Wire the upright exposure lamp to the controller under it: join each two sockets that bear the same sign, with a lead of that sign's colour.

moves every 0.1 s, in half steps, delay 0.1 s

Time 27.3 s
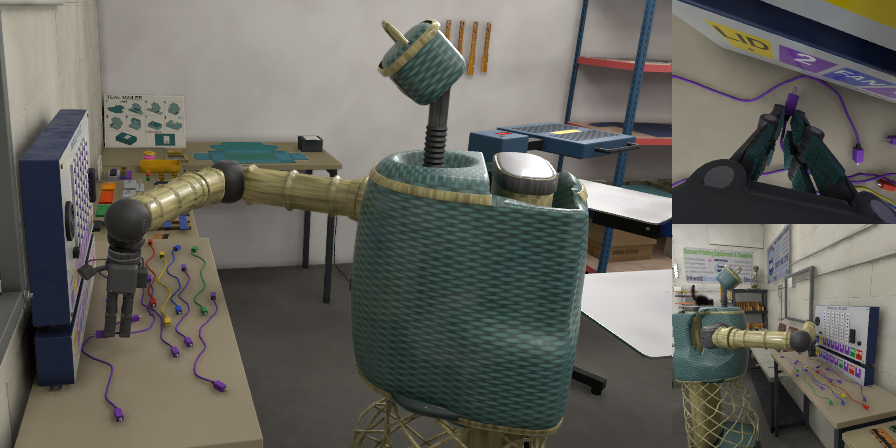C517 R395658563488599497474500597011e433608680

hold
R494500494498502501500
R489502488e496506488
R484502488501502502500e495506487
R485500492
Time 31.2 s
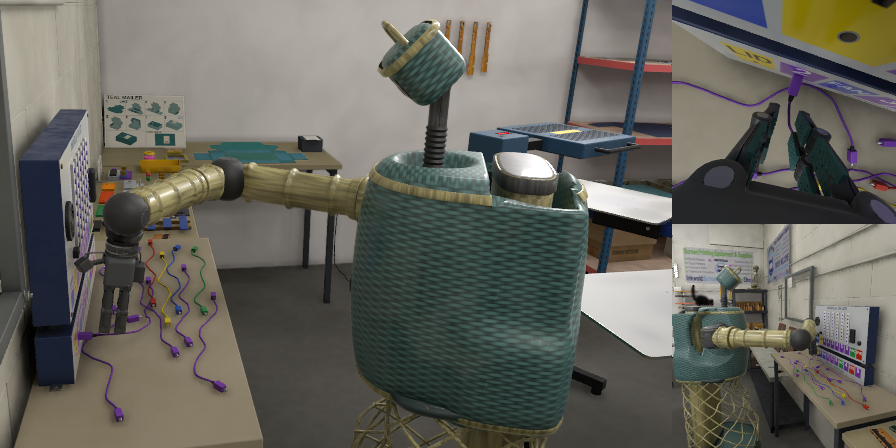C517 R397652563486599496469500595024e434605682

R549484519501440497500e511498537
R541496517501432497500e513504534
R536500517501430497500e510508531
R534500516501428497500e510514524
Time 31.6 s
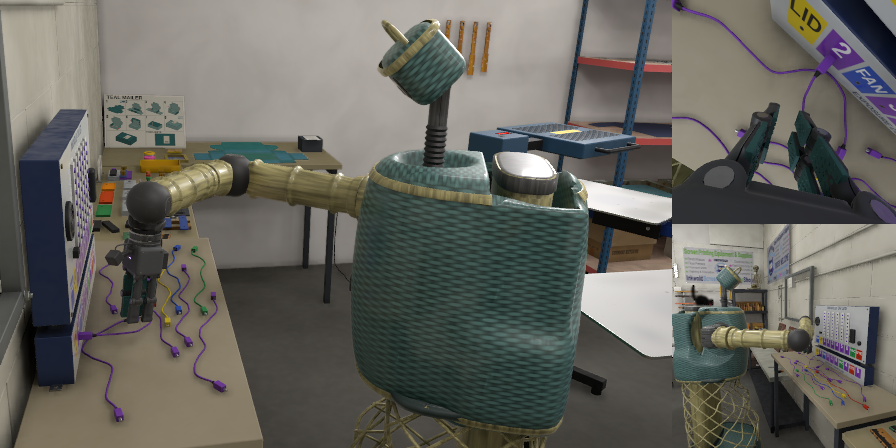C517 R406650567490599490429500570024e437606689

R530498514502430499500e510508522
R531500511502430499500e506508520
R532500508502430499500e505512513
R529500507502430499500e502510508
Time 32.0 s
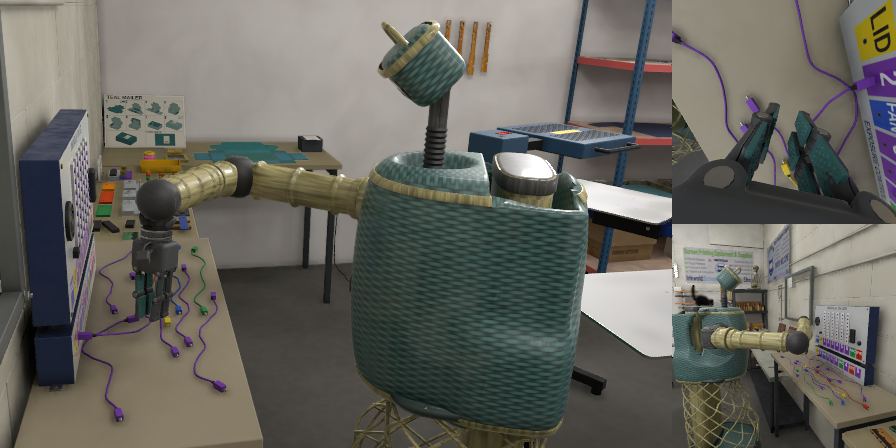C517 R412650569496599488405500532024e438607693

R530502505502430499500e501506502
R530504502502428499500e500512500
R528512501502432499500e499516498
R522534499502444499500e499522498
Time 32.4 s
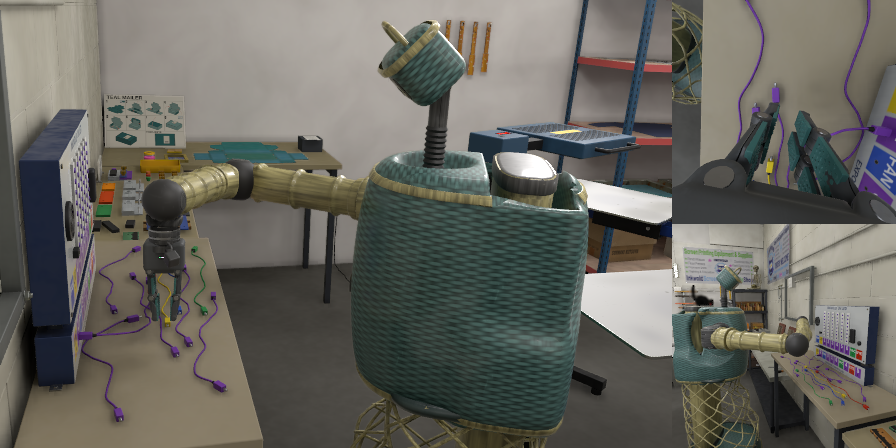C517 R419651570503599489403500474024e439610694

R518550500500460500500e501528497
R511546499500478500500e501528497
R504532500
R500520500
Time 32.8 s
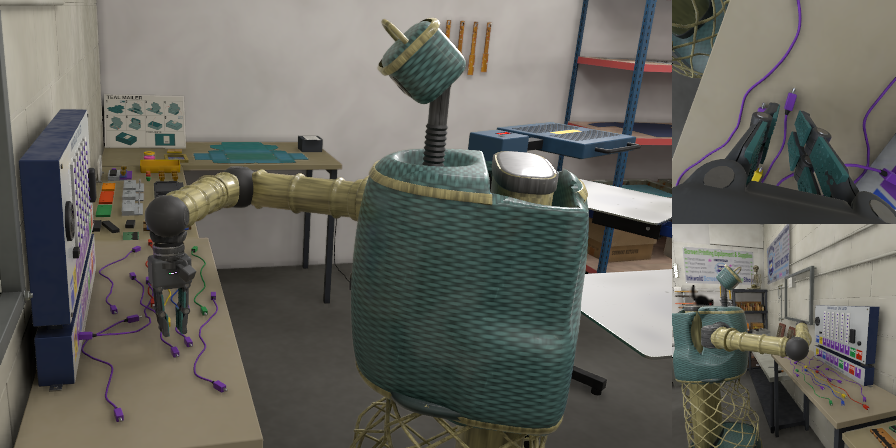C517 R421660570505599490410500456024e439614694

R500508500
hold
hold
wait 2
R496508497
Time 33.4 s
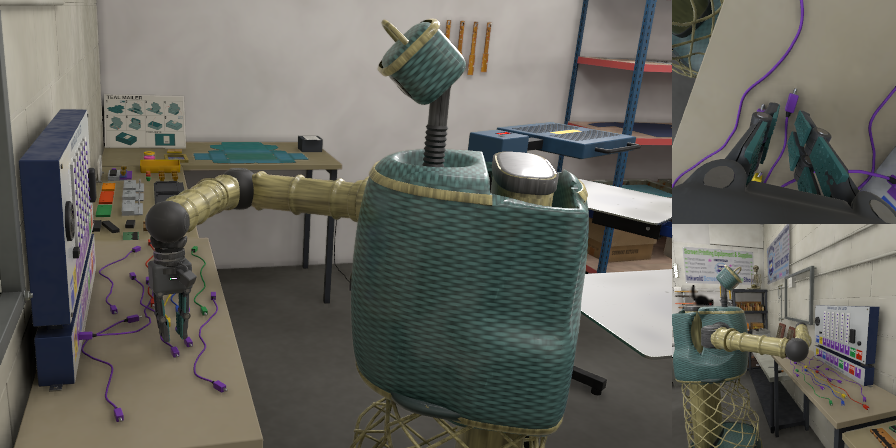C517 R421661570505599490410500456024e439616694

R495516498500498500500
R496524497e500514500
R497526499e501522497
R500522500e501518497
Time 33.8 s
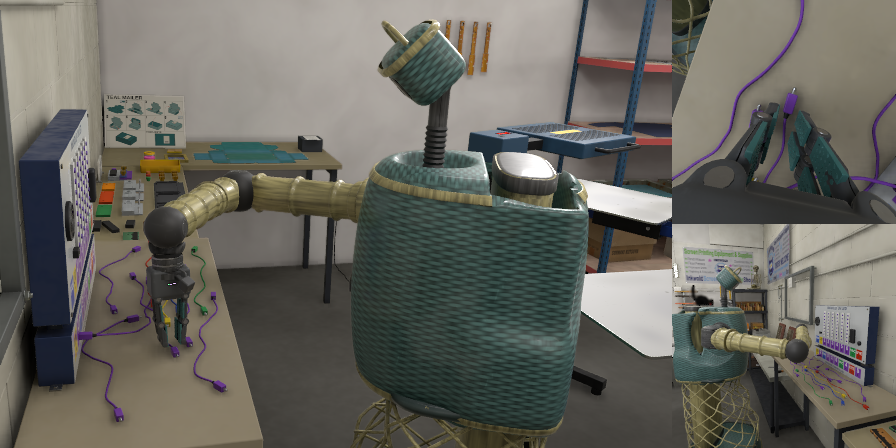C517 R420666570505599490411500455024e439619694

R500512500
R502508499
hold
hold
R500500500500500500476
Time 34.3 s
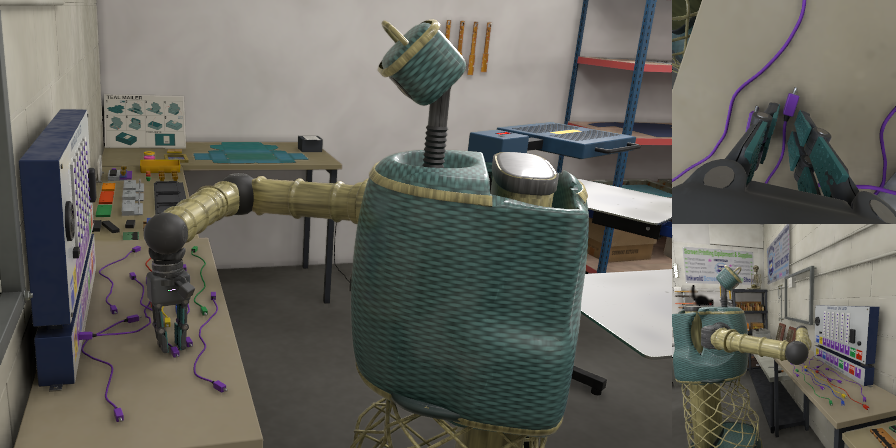C517 R420668570505599490411500455024e439619694

hold
hold
hold
hold
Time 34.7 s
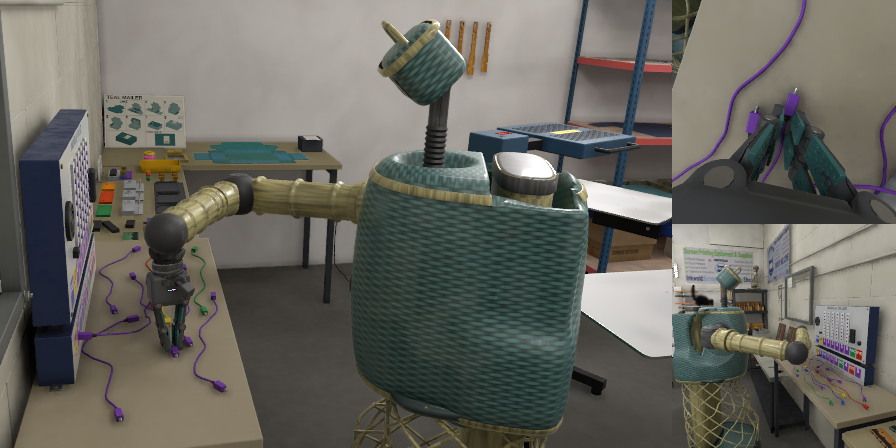C517 R420668570505599490411500455012e439619694

hold
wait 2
R500488500
R500472500
R500444500500502500500e497472499
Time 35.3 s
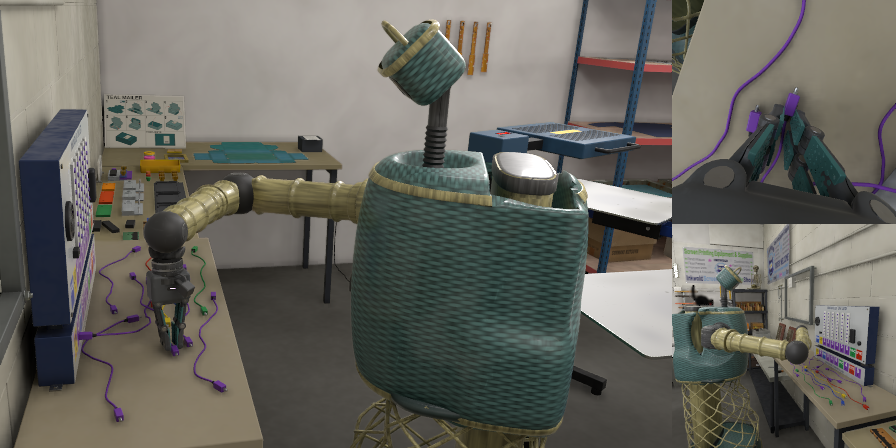C517 R420665570505599490411500455011e439617694

R496426505500508500500e499466503
R486432516500530500500e505462513
R477450528500552500500e511464526
R472470533499562498500e513478529
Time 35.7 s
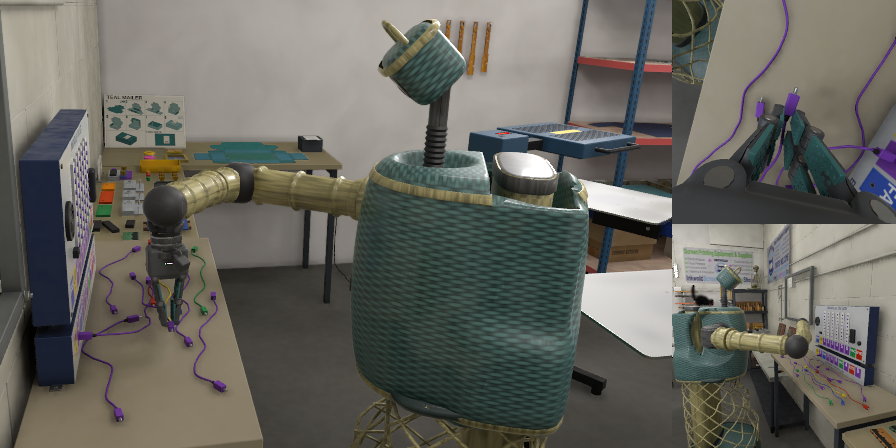C517 R418652573503599489403500475011e440610697

R470484534499564498500e513488529
R471496531500566500500e513494525
R469498530501566502500e513490525
R469502528500566500500e509494518
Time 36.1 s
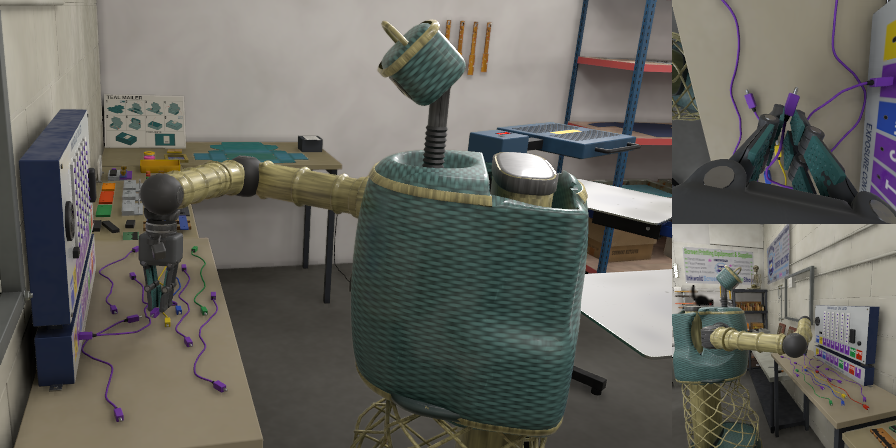C517 R412650579498599488401500517011e442608701

R468500526500566500500e508494514
R469500523500566500500e507492510
R468500521501566502500e505492509
R468500521501566502500e503494505
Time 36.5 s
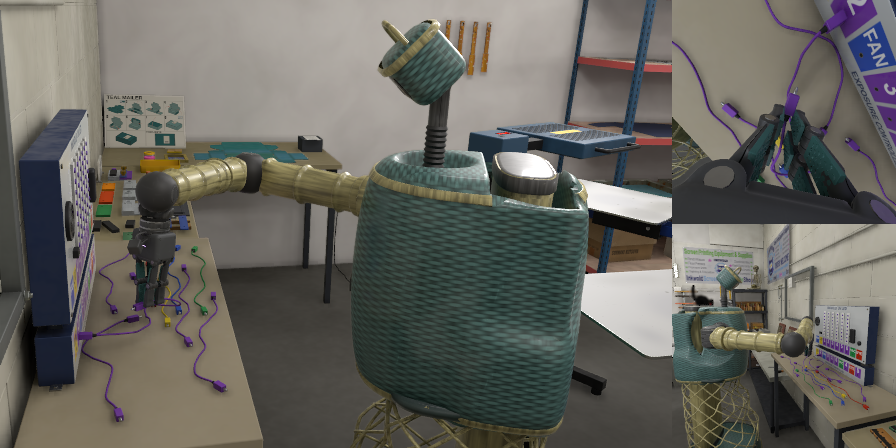C517 R405650585493599490421500562011e444607705

R465500519500566500500e501492502
R461512516500566500500e498496496
R456516515500562500500e494498489
R453524505500542500500e490510485
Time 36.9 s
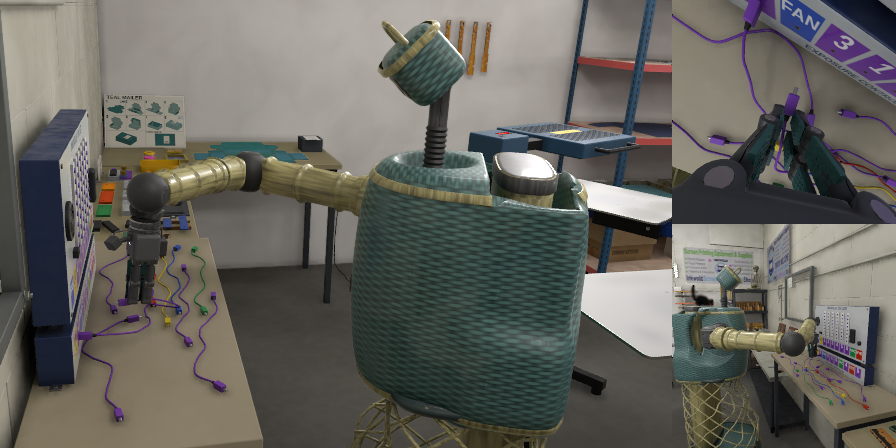C517 R397651589489599495460500592011e444606705

R454534495501522502500e487520480
R464530492
R478520496501502502500
R489504497
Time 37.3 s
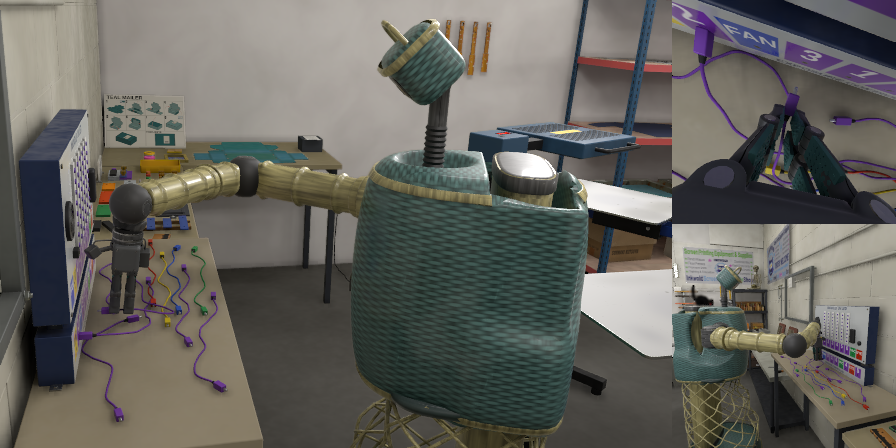C517 R388658589488599497475500597011e442608701

R496502497
R499502498
hold
hold
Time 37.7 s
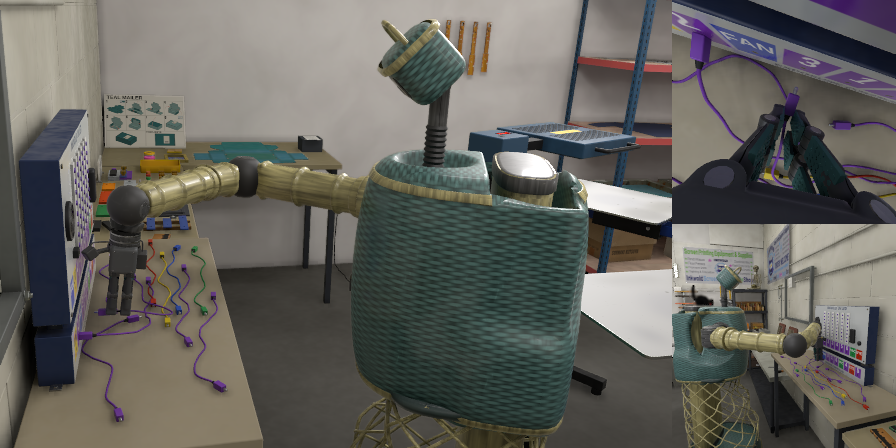C517 R388658588488599497474500597011e442609700

hold
hold
R489500497
R479500495
R478500493
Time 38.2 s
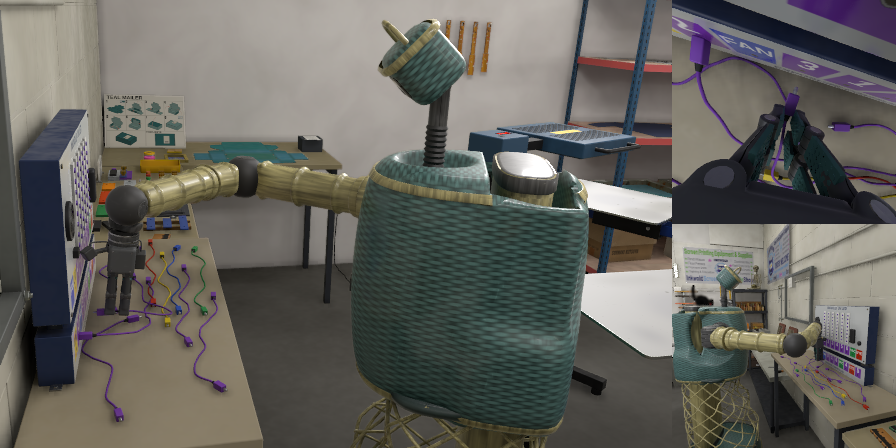C517 R386658588488599497474500597011e442608700

R481500494
R485500497498500501500e496504493
R489500497e497506495
R489500497e497504495
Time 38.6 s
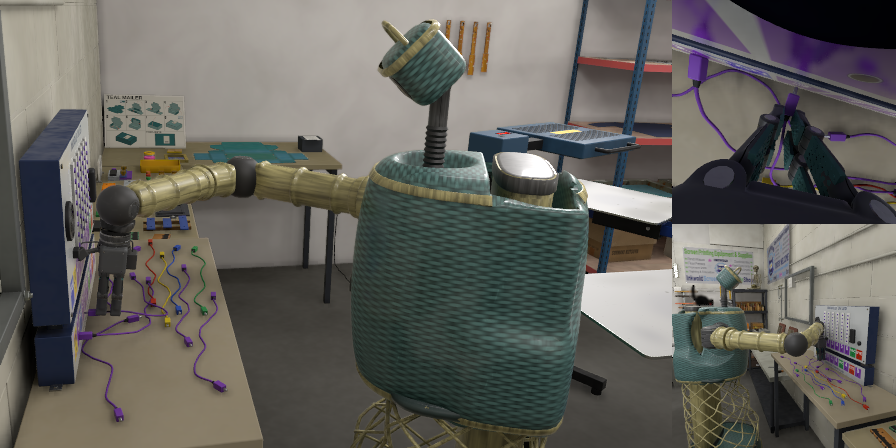C517 R382658587488599496474500597011e440609697

R489498497501500502500e494502494
R488500495
R484500495
R484500495497500504500
